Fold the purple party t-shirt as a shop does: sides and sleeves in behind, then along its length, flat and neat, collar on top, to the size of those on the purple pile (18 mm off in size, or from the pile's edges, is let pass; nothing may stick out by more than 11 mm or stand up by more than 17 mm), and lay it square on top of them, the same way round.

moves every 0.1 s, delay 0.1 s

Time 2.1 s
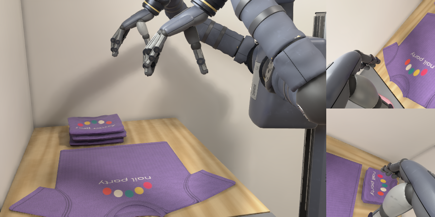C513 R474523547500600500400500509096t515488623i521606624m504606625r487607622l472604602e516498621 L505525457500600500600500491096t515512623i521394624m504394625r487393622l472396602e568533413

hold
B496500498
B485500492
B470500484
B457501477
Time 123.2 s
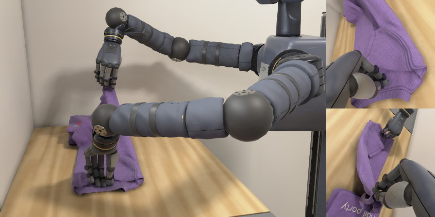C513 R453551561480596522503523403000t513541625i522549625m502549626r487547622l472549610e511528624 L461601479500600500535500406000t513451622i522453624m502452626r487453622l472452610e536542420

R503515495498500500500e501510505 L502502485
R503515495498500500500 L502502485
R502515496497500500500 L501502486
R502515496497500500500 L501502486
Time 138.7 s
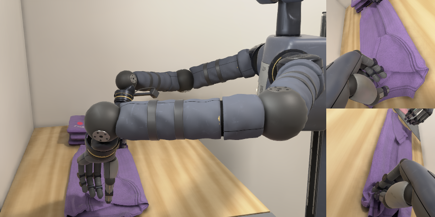C513 R462598544484599499504500400000t513541625i522549625m502549626r487547622l472549610e516559628 L465591443500600500535500406026t515472625i523431626m503431626r487428623l471427610e548539413

L482481524t500503499e480492510
L477483531
L474484536
L473487540
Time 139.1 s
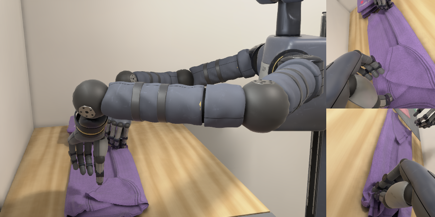C513 R462598544484599499504500400000t513541625i522549625m502549626r487547622l472549610e516559628 L458582453501600500535500406043t515482624i521424625m504424625r488424622l472422609e540536417

L473488542
L474490543
L476493542
L479496540e476495527
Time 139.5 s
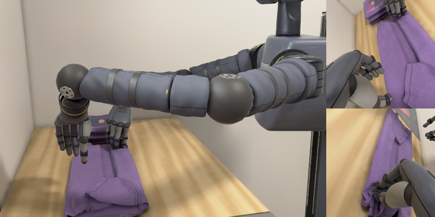C513 R462598544484599499504500400000t513541625i522549625m502549626r487547622l472549610e516559628 L446577470501600500534500406043t515482624i521424625m504424625r488423622l472422609e526535427

L482498538e479494525
L485499537500499500500
L486500536
L486499537500499501500
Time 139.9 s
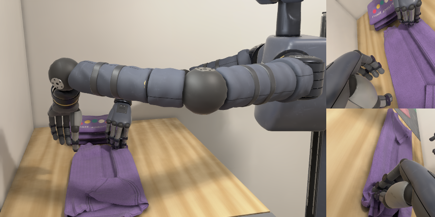C513 R462598544484599499504500400000t513541625i522549625m502549626r487547622l472549610e516560628 L438576487501600500535499406043t515482624i521424625m504424625r488423622l472421609e517533439

L487500538
L489500539500499500500
L489500539500499500500
L490500540e486496531
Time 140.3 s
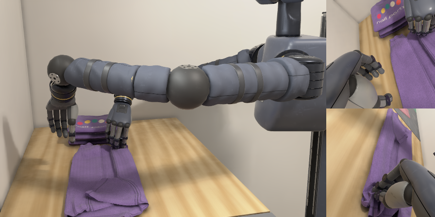C513 R462598544484599499504500400000t513541625i522549625m502549626r487547622l472549610e516559628 L432576504501600500536500407043t515482624i521424625m504424625r488423622l472422609e510533450

L491500540500499500500e490495530
L492499536
L494500530500499501500
L496500522
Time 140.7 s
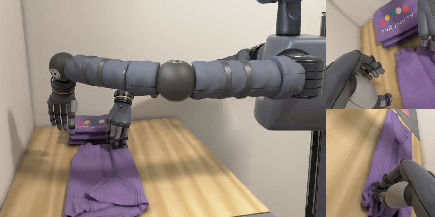C513 R462598544484599499504500400000t513541625i522549625m502549626r487547622l472549610e516559628 L427576520501600500537499407043t515482624i521424625m504424625r488423622l472421609e504532464

L498500514
R501500500 L499500507500500500500
hold
hold
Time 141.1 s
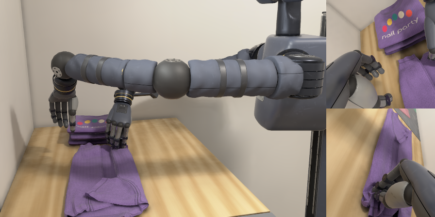C513 R462598544484599499504500400000t513541625i522549625m502549626r487547622l472549610e516559628 L426576527501600500538499407043t515482624i521424625m504424625r488423622l472421609e503532469

hold
R500499501t505530486i497485493m503491495r500501500l500502500
R499498502500500499500t504513494i499500499m502501498r500507500l498510501
R499498502t502492499i499513500m502514499r499520502l498517501
R500498502t502484500i500517501m501514500r500519500l500519500
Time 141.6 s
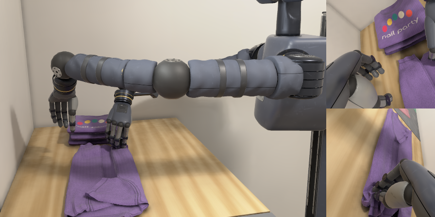C513 R462598545484599499504500400000t513541624i522550626m502551626r487549622l472552610e516559628 L426576527501600500538499407043t515482624i521424625m504424625r488423622l472421609e503532470

R500498502t502481501i499517500m501513499l501512499
R500498502t500489501i499509500m501508500l502505499
R500498503t500497500i499502499
R499498503
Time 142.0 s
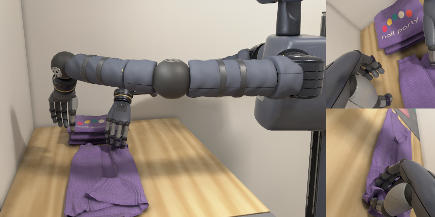C513 R462597545485599499504500400028t515525624i521569626m504567625r487568622l472570610e517559628 L426576527501600500538499407043t515482624i521424625m504424625r488423622l472421609e503532470

R499498502
R500498502
hold
hold
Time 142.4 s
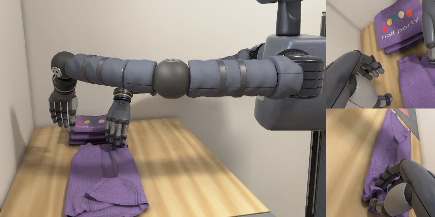C513 R461596547485599499504500400029t515525624i521568625m504569625r487568622l473570610e517558629 L426576527501600500538499407043t515482624i521424625m504424625r488423622l472421609e503532470

hold
R499496500500501499500
R499492501501501498500
R498486503501500497500
R498483504500500495500
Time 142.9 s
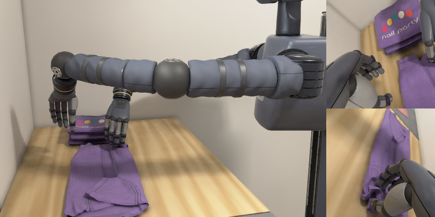C513 R461595547486599500503500400029t515525624i521568625m504569625r487568622l473570610e516557629 L426576527501600500538499407043t515482624i521424625m504424625r488423622l472421609e503532470

R497479505500500495500
R497477506500500495500
R497476508500500495500
R496477509500500496500e495484498
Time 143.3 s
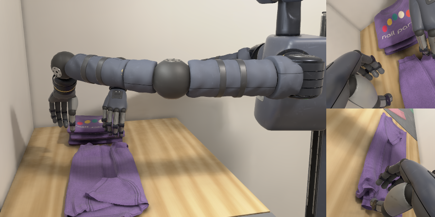C513 R460586549493600500503500400029t515525624i521568625m504569625r487568622l473570610e514553627 L426576527501600500538499407043t515482624i521424625m504424625r488423622l472421609e503532470

R496480508500500497500e496485499
R497483508501500497500
R497488506501500497500
R498492504
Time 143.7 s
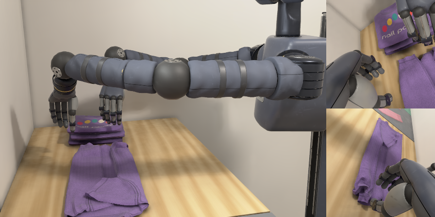C513 R459577553498600500503501400029t515525624i521568625m504569625r487568622l473570610e513547627 L426576527501600500538499407043t515482624i521424625m504424625r488423622l472421609e503533470

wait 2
R500500500
hold
Rt500496500i500505500m500504500r500505500l500505500 Lr500502500l500502500
R501500500499502500500t500495500m500505500r500506500l500506500 L500500502500498500500t500495500i500502500m500502500
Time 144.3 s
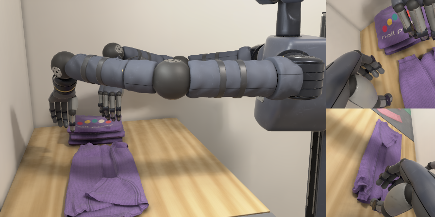C513 R458575554500600501503501400029t515525624i521568625m504569625r487568622l473570610e513546626 L426576527501600500538499407043t515482624i521424625m504424625r488423622l472421609e503532470

R501500500499504500500 L499500505500495500500t500498500
R501500501499507500500 L498500507499493499500t500496500i500502500
R501500500499509500500 L498501510499491499500t500501500
R502501500498511501500 L497502512499489500500
